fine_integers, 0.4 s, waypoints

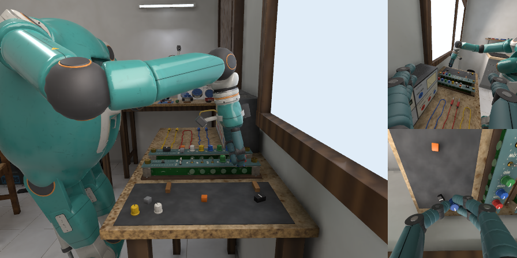R 530 -263 95, 21 0 -98, -4 100 -1, 6, tips 0 -12 145, 12 8 146, -12 15 146. L 368 293 339, 29 -96 -7, -96 -29 4, 126, tips 0 75 145, 12 -74 147, -12 -74 147. Base. Camera 425 -809 314, -1 97 -25, 100 1 -2
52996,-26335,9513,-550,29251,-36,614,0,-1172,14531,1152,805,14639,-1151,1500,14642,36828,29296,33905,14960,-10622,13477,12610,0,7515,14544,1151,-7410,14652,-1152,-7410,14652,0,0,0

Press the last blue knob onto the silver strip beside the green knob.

48508,-18029,9359,-269,29293,-52,0,0,-742,14382,1152,483,14522,-1151,1098,14513,36825,29297,33940,14963,-10625,13480,12610,0,7516,14544,1152,-7410,14652,-1152,-7410,14652,0,-2,0
